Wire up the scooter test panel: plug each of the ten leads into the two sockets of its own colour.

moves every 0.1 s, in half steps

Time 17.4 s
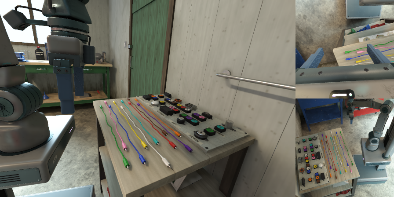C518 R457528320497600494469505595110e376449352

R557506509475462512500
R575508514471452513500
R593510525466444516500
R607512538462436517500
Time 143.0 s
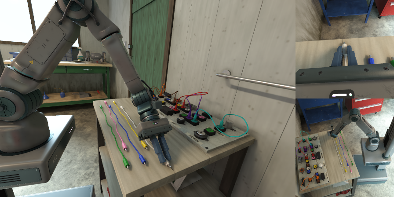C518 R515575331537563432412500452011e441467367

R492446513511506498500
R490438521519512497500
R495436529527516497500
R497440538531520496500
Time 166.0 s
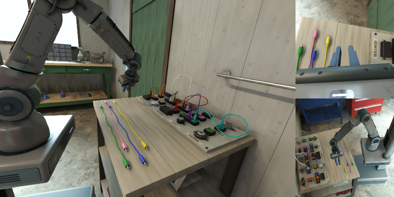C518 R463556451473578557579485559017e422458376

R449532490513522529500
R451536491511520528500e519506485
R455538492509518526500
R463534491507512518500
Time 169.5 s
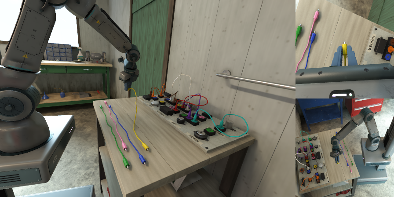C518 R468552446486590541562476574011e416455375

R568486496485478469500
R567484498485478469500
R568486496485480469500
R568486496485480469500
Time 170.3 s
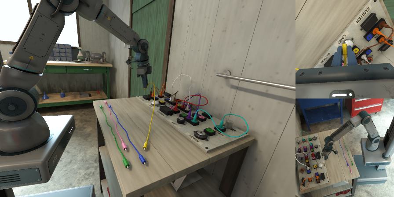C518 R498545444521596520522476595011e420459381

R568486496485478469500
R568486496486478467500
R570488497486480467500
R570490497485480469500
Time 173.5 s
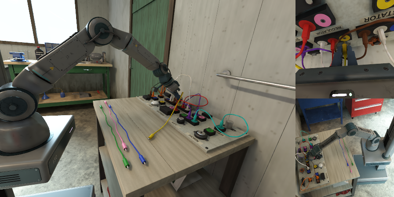C518 R551564445562577513478502598011e445481398

R498510500
R498514500
R498514500
R500514500
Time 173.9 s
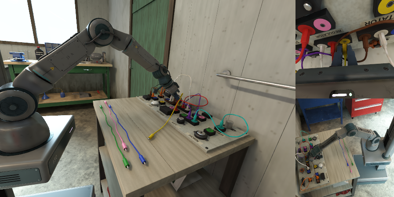C518 R551566445562577513478502598011e445482399

R502516500
R502520500
R502526498
R502530498
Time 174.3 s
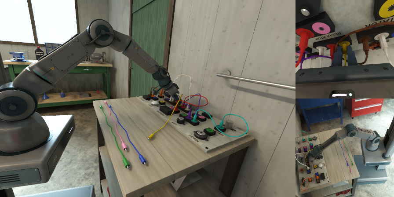C518 R551568445563576513478501598011e445483400

R502534498
R502530498
R502528498
R502520498
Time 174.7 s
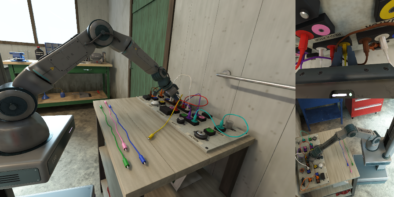C518 R551568445564576514478501598011e445483400

R502510498
R502502498
R500496498
R500494498
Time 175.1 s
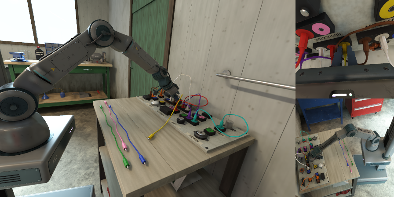C518 R551568445563577513478502598011e445483399

hold
hold
R500494498500500498510
R500494498500500498507
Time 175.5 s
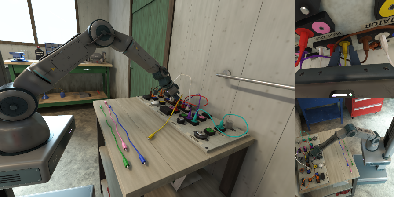C518 R551567445563577513478501598020e445483399

hold
hold
R494496499
R485482495
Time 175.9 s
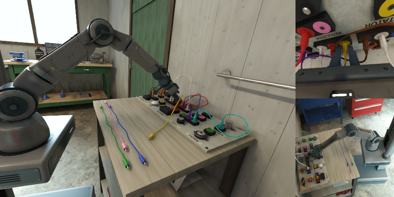C518 R551567445563577513478502598018e445482399

R475462493
R467446492
R465438493497498504500
R468434496492496511500
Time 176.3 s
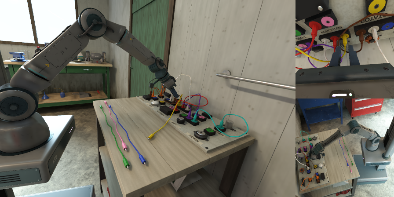C518 R544556444561578512477503597018e439475396

R471436491486492520500
R471438482483488527500
R467446469480484531500
R466460455480482531500
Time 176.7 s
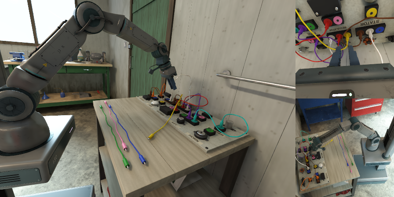C518 R538545440547588507470508595018e439472389

R468480443480484533500
R474496434478484532500
R476508432478484532500
R476512430478484530500
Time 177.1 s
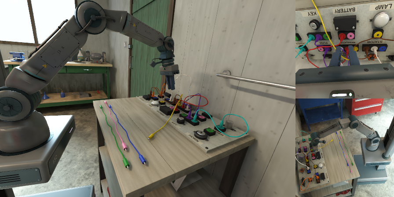C518 R531543426523597496454514588018e442472384

R476512430480484531500
R476510430480484533500
R476510430478486532500
R476512432478486532500
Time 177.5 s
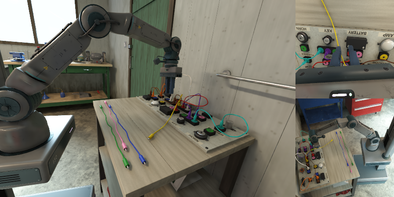C518 R526545412502599483442515580018e447475381

R478510431478484530500
R478512431478484530500
R478512433478484530500
R476516432478486532500
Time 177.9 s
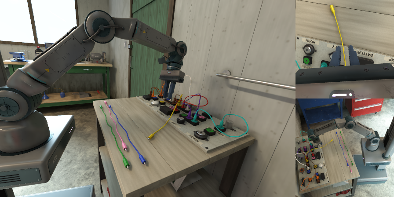C518 R521548398483593468430512571018e452479380

R478520431478486532500
R478522433478484532500
R477524437480484531500
R479528437480486529500
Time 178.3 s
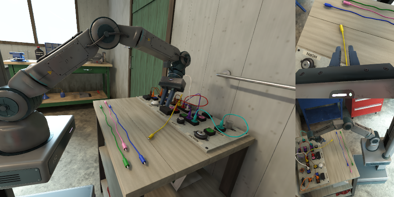C518 R517552386468583454422505563018e456484380

R482528444484490521500
R486524457490494512500
R489514473
hold
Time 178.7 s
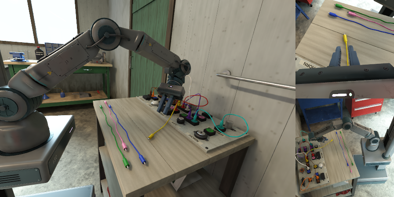C518 R514556376462575446419501558018e457485378

R500500498500500500500
hold
hold
R492514490498498502500
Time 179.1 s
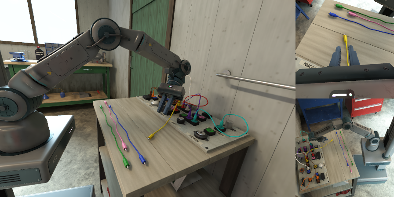C518 R514556376462575446419501558018e457485378

R485528481495496503500
R479538472493492507500
R477542469491490506500
R476546467488490508500
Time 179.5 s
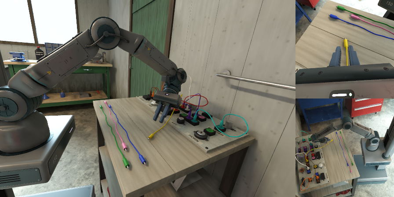C518 R509565370462570439416501554018e457485378

R475546469488490508500e507506495
R477546469493492505500
R481546472495494503500
R488540479
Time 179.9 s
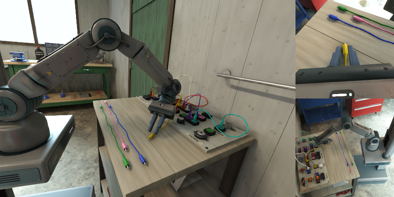C518 R505574364463565434413500549018e458486377

R494532489
R497516495
hold
hold
R498504500500500500482
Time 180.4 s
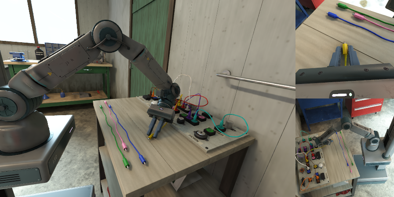C518 R505577363463565434413501549018e459487377

hold
hold
hold
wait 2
R502486502
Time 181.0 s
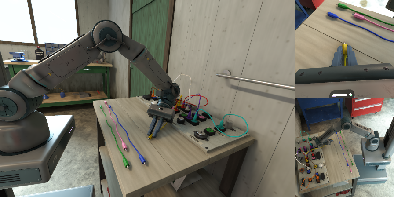C518 R504577363463565433413501549011e459487377

R503468507502502498500
R507442516506506491500
R509428526511510484500
R513424541517514477500
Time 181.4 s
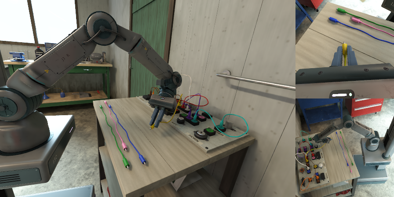C518 R506567366465570438415504552011e455481376

R511432553520516471500
R510446567520516469500
R506458576520516469500
R505472582522518470500
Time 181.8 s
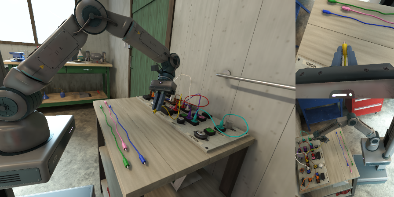C518 R508555379475584452423514562011e447473375

R502480586522518468500
R502486586520518467500
R502486588520516469500
R502486588522516470500
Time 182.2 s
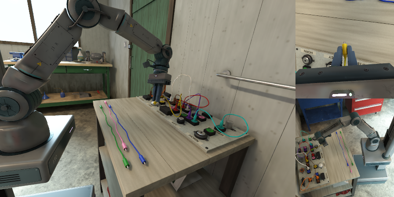C518 R509551400493595469437520575012e440468378

R500486587522518470500
R500486586522518468500
R504486586522516468500
R504486586520516469500
